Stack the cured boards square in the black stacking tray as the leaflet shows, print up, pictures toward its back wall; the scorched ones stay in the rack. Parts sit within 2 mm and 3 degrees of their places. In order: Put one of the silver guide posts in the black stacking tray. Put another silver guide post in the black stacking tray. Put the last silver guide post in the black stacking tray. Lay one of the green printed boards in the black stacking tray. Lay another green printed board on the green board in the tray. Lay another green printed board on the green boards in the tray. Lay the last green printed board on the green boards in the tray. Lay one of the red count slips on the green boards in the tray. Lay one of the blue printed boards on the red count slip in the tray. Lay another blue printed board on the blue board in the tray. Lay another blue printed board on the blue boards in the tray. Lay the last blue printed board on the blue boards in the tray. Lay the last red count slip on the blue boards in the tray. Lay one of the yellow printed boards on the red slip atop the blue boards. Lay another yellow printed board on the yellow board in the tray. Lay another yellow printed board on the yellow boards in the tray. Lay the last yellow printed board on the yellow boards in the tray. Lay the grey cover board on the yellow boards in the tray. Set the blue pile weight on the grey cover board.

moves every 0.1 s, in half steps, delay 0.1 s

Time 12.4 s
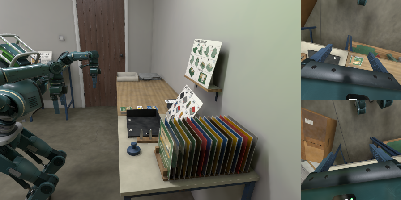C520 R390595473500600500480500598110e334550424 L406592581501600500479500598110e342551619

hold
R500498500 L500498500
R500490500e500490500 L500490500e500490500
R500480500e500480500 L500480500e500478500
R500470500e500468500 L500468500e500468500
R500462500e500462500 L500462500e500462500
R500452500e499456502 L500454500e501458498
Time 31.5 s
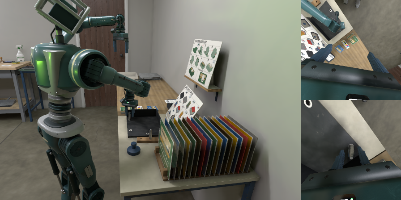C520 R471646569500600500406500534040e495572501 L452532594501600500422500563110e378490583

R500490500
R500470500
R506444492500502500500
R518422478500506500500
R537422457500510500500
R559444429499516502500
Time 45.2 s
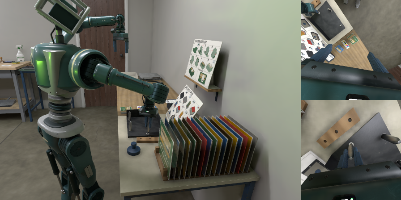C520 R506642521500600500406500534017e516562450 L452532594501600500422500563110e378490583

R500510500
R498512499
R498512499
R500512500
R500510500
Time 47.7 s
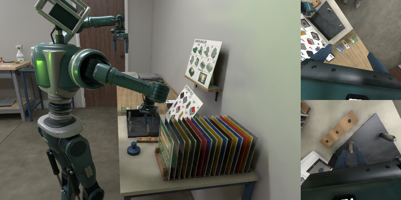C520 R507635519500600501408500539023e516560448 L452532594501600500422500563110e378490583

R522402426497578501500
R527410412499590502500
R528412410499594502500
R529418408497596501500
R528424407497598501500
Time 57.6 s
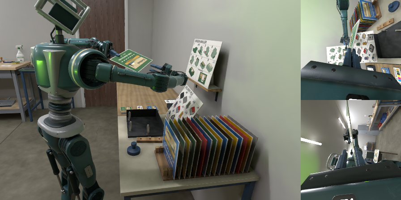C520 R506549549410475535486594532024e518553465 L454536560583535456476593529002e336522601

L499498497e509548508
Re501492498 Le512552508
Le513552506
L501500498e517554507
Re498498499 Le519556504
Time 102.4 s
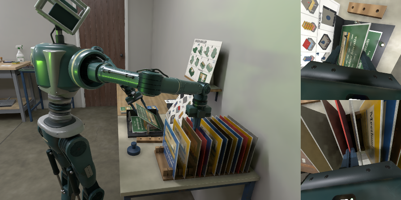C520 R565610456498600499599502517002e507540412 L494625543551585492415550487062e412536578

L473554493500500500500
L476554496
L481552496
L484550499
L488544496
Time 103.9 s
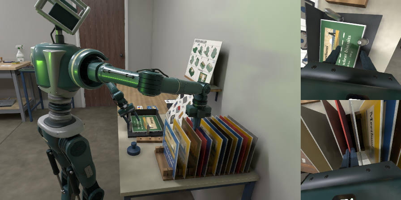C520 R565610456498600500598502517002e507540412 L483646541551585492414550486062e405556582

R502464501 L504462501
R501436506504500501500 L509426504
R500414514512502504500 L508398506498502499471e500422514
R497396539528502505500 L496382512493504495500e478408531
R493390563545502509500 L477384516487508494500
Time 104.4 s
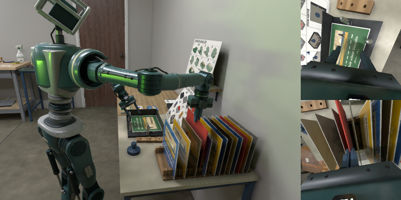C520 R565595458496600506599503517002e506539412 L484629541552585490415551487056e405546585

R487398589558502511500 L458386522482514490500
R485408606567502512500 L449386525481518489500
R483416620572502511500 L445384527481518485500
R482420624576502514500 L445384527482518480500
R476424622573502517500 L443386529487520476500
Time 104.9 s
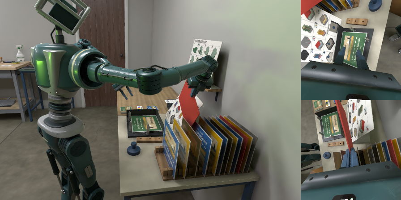C520 R562570483487580558598503517002e506538411 L472599547558576472419558490033e386525597

R467430618565500523500 L445384530491520472500
R440450607537494538500 L445384530496522468500
R412470595510482553500 L444384532499522463500
R395482588492474560500e532486559 L446384533506522460500e378538503
R393484584487472564500 L444384535511520459500e391530492
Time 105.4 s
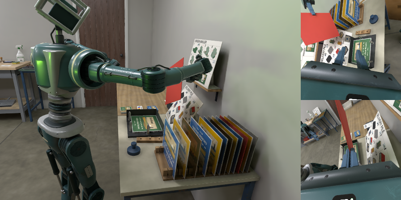C520 R546557511462547579592529527002e510538417 L457568555570557457437578500033e352526604

R393478581486472563500 L444384535517520458500e403528486
R394482580486472563500 L444384535521520456500e415530482
R395478581487472564500 L447388534524518455500e426524480
R398478580487472564500 L450398531524516458500e436518480
R400476581488472562500 L461422524520514468500
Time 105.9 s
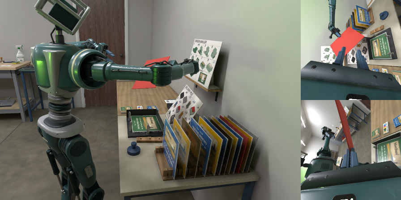C520 R519552532422522559552576539002e517537436 L443538564580536452472593524033e328533601

R401474580488472562500 L474448516512510479500
R406474576487474561500 L490476508504504491500
R415476570487476557500e497528581 L498492503
R435482555492482543500e494522564 L500500500501500498500
R461488536495488528500
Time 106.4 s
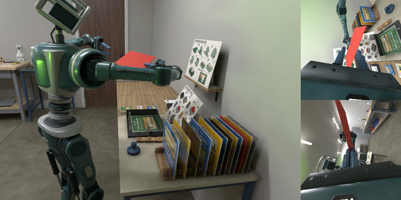C520 R494545552409481538496593535002e519544459 L438529566582530450486593533033e322534598

R481496516
R495498504499498504500
hold
hold
hold
L516512499
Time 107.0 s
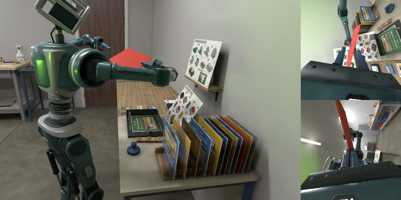C520 R491544555410474535486593533002e519546465 L438529566582530450486593533033e321534598

L531526494500500500491
L546534486
L552532478
L546524476
L531514483498500499500
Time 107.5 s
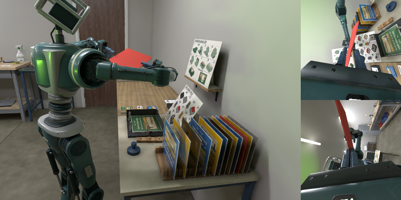C520 R491544555410474535486593533002e519546465 L447535564582530450486593533024e329535601

L516504491
L504502498500500500500
hold
L500500500500500500476
L500500500
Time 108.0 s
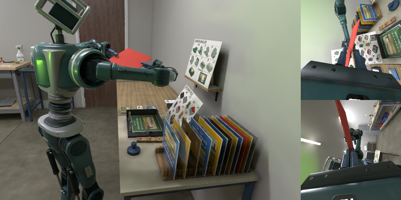C520 R491544555410474535486593533002e519546465 L451537561582529450487594533024e334535603

hold
hold
hold
hold
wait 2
R500498500500500500522
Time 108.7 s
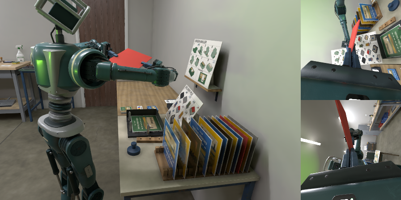C520 R491544555410474535486593533002e519546465 L451537561582529450487594533002e334535603

hold
hold
hold
hold
hold
R507504497
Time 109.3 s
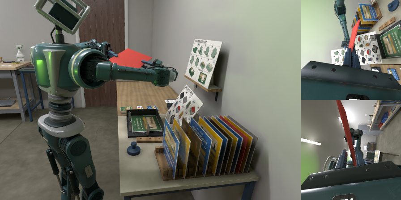C520 R491544555410474535486593533024e519546465 L451537561581529450487594533002e334535603

R523508492
R550516481 L505504496501498503500
R579522467 L516514494500494507500
R582532445498500489491 L534532487498488513500e532462503
R563542420494500469500e506480456 L556554478496480524500
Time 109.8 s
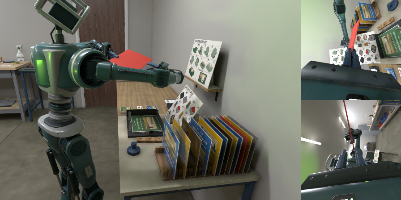C520 R503548550410475535487593533024e518547465 L453539561582532452482593532002e335534603

R542546398493498454500 L571570471496474531500
R531548385491496443500 L579576467495472535500e616388480
R526552382489496439500 L580582468495470538500e631390462
R527552380489496439500 L582584469495468538500e642412450
R528552378489496439500 L581582471495468538500e641452447
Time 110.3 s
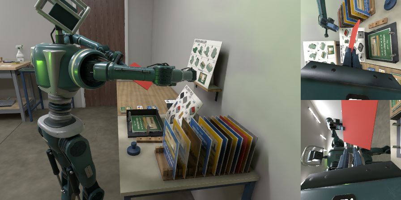C520 R513560523408520534529592526015e519540447 L473558553578555469449584520002e359510599

R530550380487494438500 L580580468495468538500e637486446
R532550381486494436500 L580582468495468538500e633508441
R534550380486494436500 L582580467494468537500e628526438
R535548379484494435500 L576580468493470534500e617542437
R537546377481492436500 L569580467496474531500
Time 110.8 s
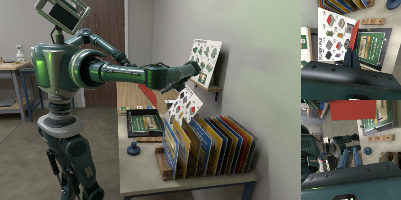C520 R521574491433569526574565518015e512537421 L494579545561578486421561497002e395507585

R537546377480492435500 L549574475497482522500
R538544378477492435500 L524562487498490510500
R539542381476492437500 L505542496
R538542383476492440500 L498520499
R529550408481494453500e434524444
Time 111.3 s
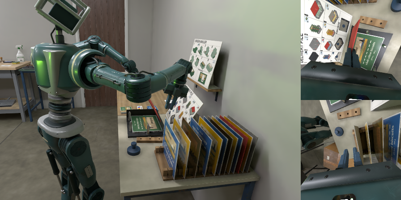C520 R531586460481598507597517516015e497541400 L502595541552585490415550486002e411518575

R516564448489496473500
R507556483
R502532497 L502500501
R500508500
hold
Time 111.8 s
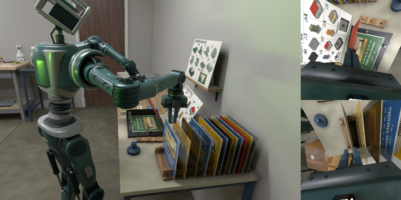C520 R534597450498600500598502518015e487544392 L502595541551585490415550486002e411518575

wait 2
L502510501
L503526502
L506548502502500501500
R500504500 L509564504
R501526498500502500500 L510558507
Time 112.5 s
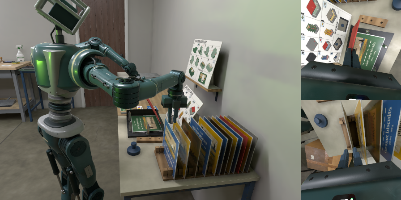C520 R534597450498600500598502518015e487544392 L503600541551585490414550486002e413522574

R501550498 L510542510
R500554500498502499500 L509524511e503528502
R500546500 L508516510e500532507
R500532500 L506508509
R500520500 L504506505
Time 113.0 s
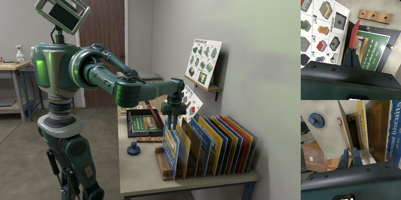C520 R535607450498600499599502516015e488544393 L505611544551586491414549487002e415531574

R500510500
hold
hold
R500498500500500500485 L499498502501500498522
hold
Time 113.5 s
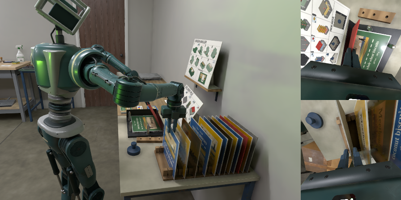C520 R535610450499600499599502516015e488543393 L505612544551586491414549486002e415532574

L500500500500500500500
hold
L498504499500500500513
L480518498
L460536494500500500516
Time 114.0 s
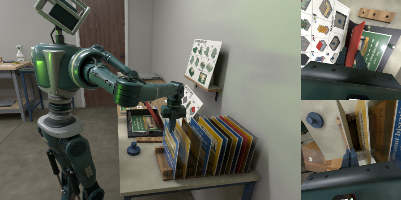C520 R534610450498600499599502517002e488543393 L505612544551586491414550487033e415532574

L451546493e486514520
L456548494500500500515e484530523
L463550494e490530515
L467552494499500502504
L472552495
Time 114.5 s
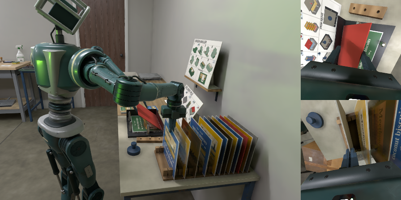C520 R534610450498600499599502517002e488543393 L495623543551585491414550487061e412536579

L472554495
L476554496
L480552498
L484548499
L490542498
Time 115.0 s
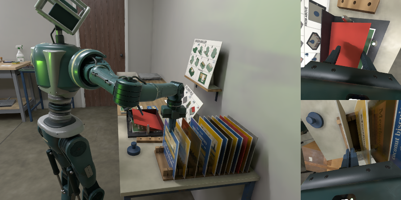C520 R534610450498600499599502517002e488543393 L488637542551586491414549486062e410545580

L492536497e489542502
L492528497e488538504
L491514499
L487504498
L482500497
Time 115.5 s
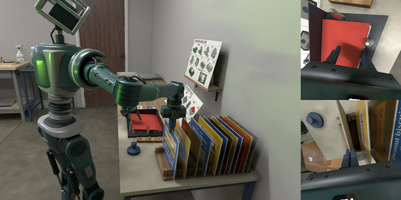C520 R534610450498600499599502517002e488543393 L486645541551586491414549486062e408554580

L481500496
L487500498
hold
hold
hold
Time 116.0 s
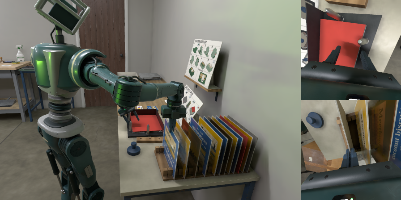C520 R534610450498600499599502517002e488543393 L482645541551586491414549486062e406555582

R502486501 L503482499
R502468501 L506462502
R502442504504502501500 L509428504
R502420508509502501500e493508495 L508400506498502499471
R499400526524502504500e496514499 L496384509493504495500
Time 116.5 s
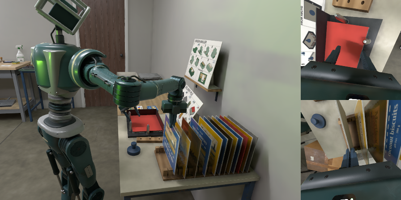C520 R535601451497600501599503516002e488543393 L484634541551586491414550486062e406549584

R495392545539502507500e497518501 L477384516490508493500
R492390568552502509500 L461384521482514490500
R487396581561502511500 L449388525479516488500e407420550
R487400593568502511500 L445386527480518484500
R487402600571502513500 L443386529484518481500
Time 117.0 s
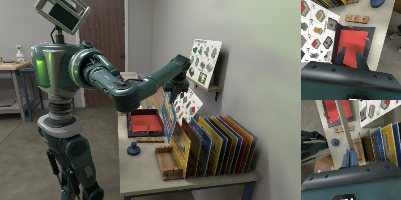C520 R533574466490590542599503516002e487547393 L475604546556579475417555488033e391527594

R485406602569502516500 L443384529488520475500
R478416602561500521500 L445386527492522470500
R462442605537492538500 L445384530494522467500
R446470609511484554500 L445384530498522464500
R438486610494478564500 L446384533505522462500
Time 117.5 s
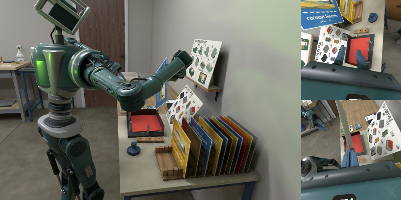C520 R526554492471557577596519522002e491547396 L460574553568561458432574498033e359524603

R438490608490476564500 L446386533511520459500e392534494
R436488606490474564500 L444386535518520456500e403526486
R436486606489474565500 L444386535522520457500e415522482
R439486606489476565500e557464615 L447390534525518457500e426520480
R442484605489476565500 L450398531524516458500e443518480
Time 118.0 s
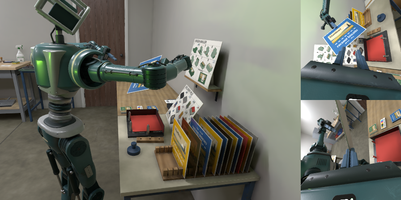C520 R509550520427533560562569537002e510535419 L446544562578541453465591520033e332532602

R443480604492476565500 L461422524517512468500e460510484
R443482604490476566500 L476450517512508479500e480506491
R448482600490476564500 L490476508
R456482591492478558500 L498494503502502497500
R467486569495484543500
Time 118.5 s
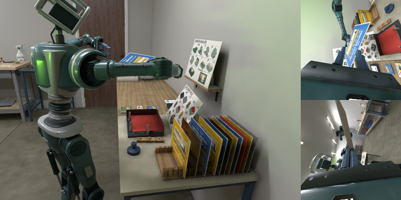C520 R495546547409489540505593536002e520534453 L438529566582530451486593533033e322534598

R479490544496492527500 L500500500
R489494519498496513500
hold
hold
hold
hold
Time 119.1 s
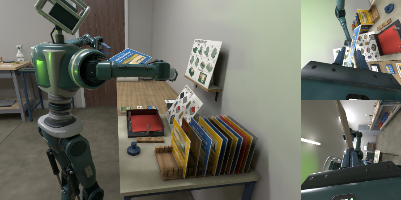C520 R491544555410474535486593533002e519540467 L438529566582530450486593534033e322534598

L513514499498500499500
L528528498498500499491
L544536489498502499500
L553534480
L545526478
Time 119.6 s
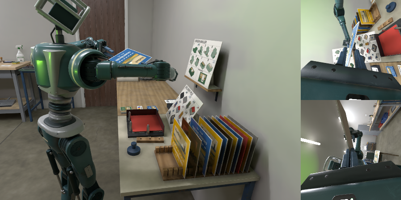C520 R491544555410475535487593533002e519540467 L445534565581529449487594533024e326536600

L531514483
hold
L504500498
hold
L500500500501500498476
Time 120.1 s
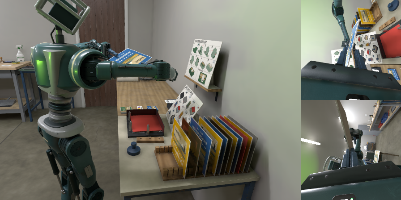C520 R491544555410475535487593534002e519540467 L450537562581529450487594533024e333536602

L500500500
L500500500500500500500
hold
hold
hold
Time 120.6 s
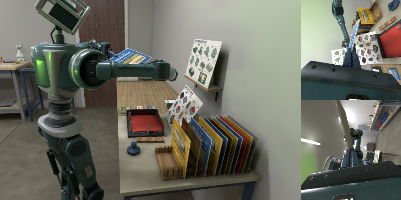C520 R491544555410475535487593533002e519540467 L451537562582529450487594533002e333536602

hold
hold
R500498500499500502522
hold
R500500500
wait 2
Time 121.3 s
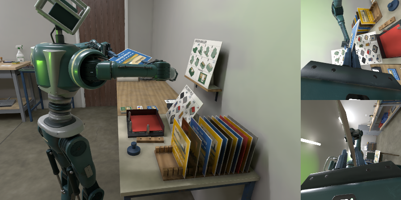C520 R491544555410474535486593533024e519540466 L451537562581529450487594533002e333536602

hold
R509504497
R524508490
R551514479 L505506496499498502500
R582522467500502500500 L515514493500494507500
R595530451484514501491e504502466 L535532485499488516500e533464506
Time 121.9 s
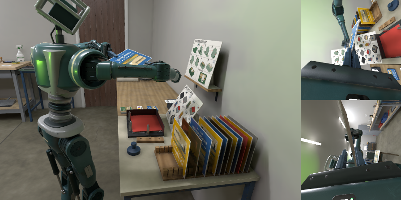C520 R498546552410474535486593533024e519541466 L451538562582530450486593532002e334536603

R588536432459532506500e508484401 L558552479496480524500e560434505
R580536417443546509500e501474347 L572568470496474531500
R573538409434554510500e481472331 L576574468496472534500
R574540408429558511500 L578578469497470537500e628384462
R572542406428558513500 L578582471495470538500e638410452
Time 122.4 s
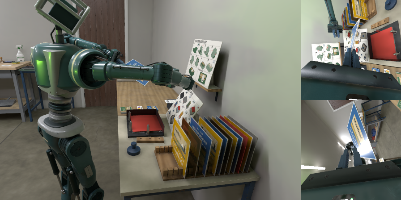C520 R520556533431492572485599496015e518538440 L468553555580549465457587523002e352517602

R574546400426558512500 L579582470495468538500
R575546396426558512500 L582582469495468538500
R576548394426560512500 L583582468494468537500
R575548392426560512500 L583580465494468537500
R576548387423560512500 L577578466495468535500
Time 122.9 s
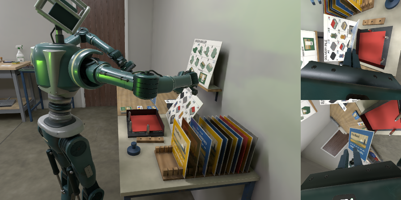C520 R539568507473542587459577451015e503541407 L489575547566573482426567503002e387506589

R576548383423560512500 L570580469496472531500e603544432
R574546379423560512500 L553576476496480524500e580548444
R570544378422560514500 L526564487498490513500
R567542376422560514500 L508544496
R564540376423560512500 L500522500
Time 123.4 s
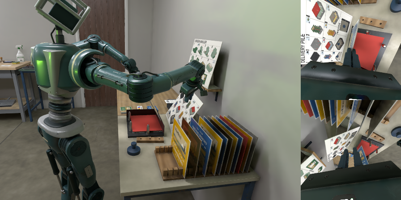C520 R558579476504588547422532446015e498542402 L502593541551585490414550487002e411517575

R562540375423558512500
R558540377425558514500
R544546401439546511500
R524560441461528507500
R509560477
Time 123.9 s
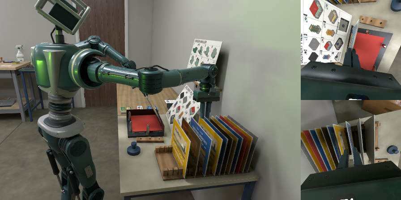C520 R573590447503599487402500481015e507538413 L502595541551585490414550487002e411518575

R501536496494502501500
R499510502497500501500
hold
hold
hold
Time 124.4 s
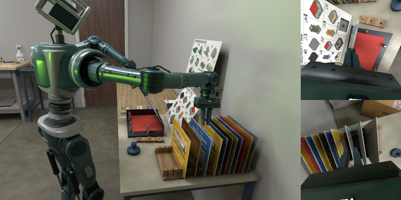C520 R573596446501598482401498483015e509538415 L502595541551585490414550487002e411518575

L502512501
L503526502
R500500500 L505548503500498500500
R500504500 L508562506
R500526500 L509558508
R499550502 L509540511
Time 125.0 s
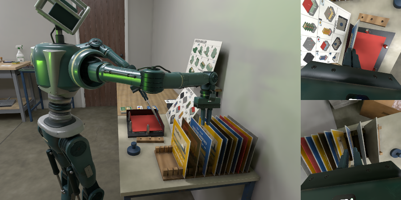C520 R573597446501598483401498483015e509538415 L503604542551585491414550486002e414524574

R500556500 L508524513501500498500
R500548500 L508514510
R500534500 L504508508
R500522500 L502506504
hold
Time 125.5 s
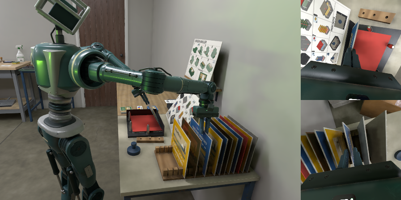C520 R573609446501598482401498483015e510540417 L505611544552585491415550486002e415529574

hold
hold
R500500500500500500485 L500498500500500500522
hold
hold
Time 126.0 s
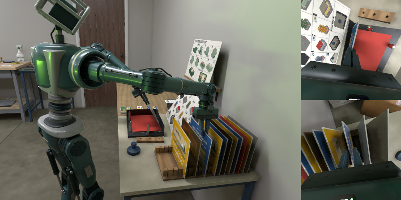C520 R573610446501598482401498483012e510540417 L505611544551585491415550486006e415530574

hold
hold
hold
L488510499500500500513
L469528496e489510516
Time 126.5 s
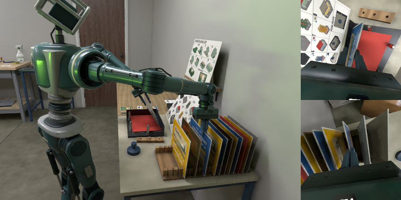C520 R573610446501598482401498483002e510540417 L505611545552585491415550486024e415530574

L456542494500500500524e485516521
L454546493e483526525
R500500500 L460548492500500500518e485534521
L466550493
L470552494500500500504
